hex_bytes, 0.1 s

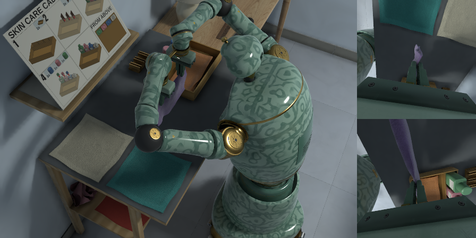R 18 1282 1222, 0 100 0, -88 0 47, 5. L -63 1278 1064, -1 100 1, -88 -1 47, 4. Base. Camera 1481, 1 79 61, 100 -1 0

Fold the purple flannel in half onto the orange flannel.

800800800800800800FFF800800800800800800FFF800800800
